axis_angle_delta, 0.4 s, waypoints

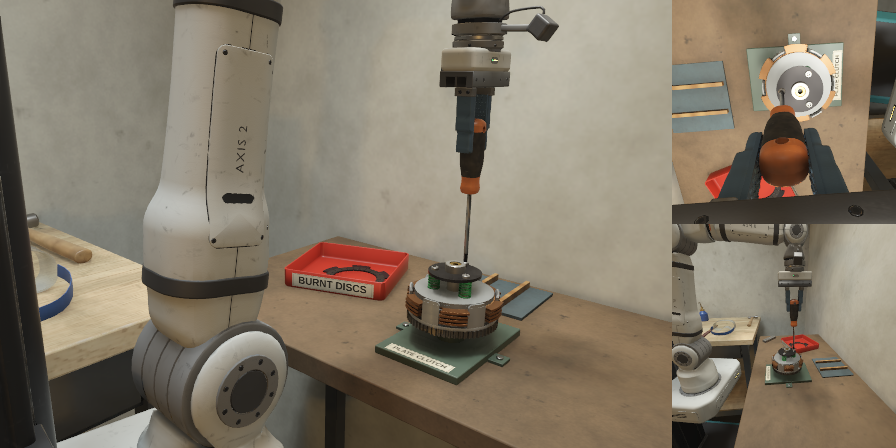R 475 39 289, 0 -1 -100, -98 -20 0, 31. Camera -158 -445 384, 61 75 -26, 78 -63 2

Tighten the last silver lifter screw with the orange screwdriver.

position: 0.4 0.2 -0.3; rotation: 0.00 0.01 -1.00 58.3; gripper: 0.0
